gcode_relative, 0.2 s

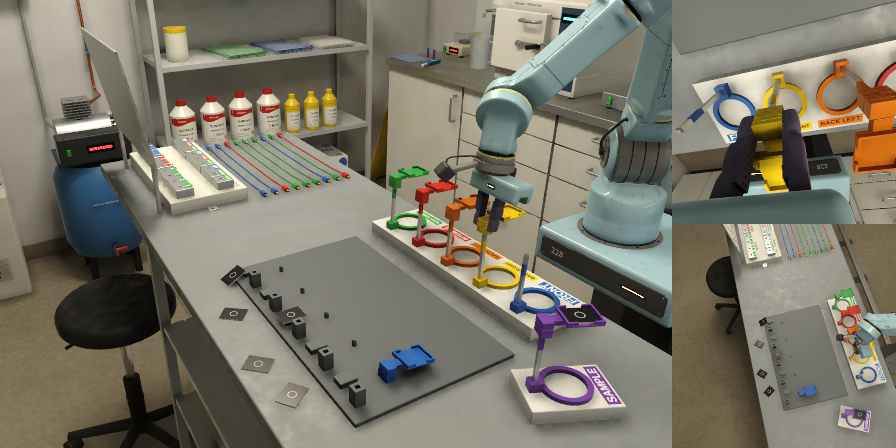R 458 -5 163, 14 0 -99, 1 -100 0, 23. Base. Camera 1141 680 612, -45 -78 -44, -87 50 -1

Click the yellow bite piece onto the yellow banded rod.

G91 G1 X0.2 Y0.2 Z-4.5 A0.0 B0.0 C0.0 S0.2
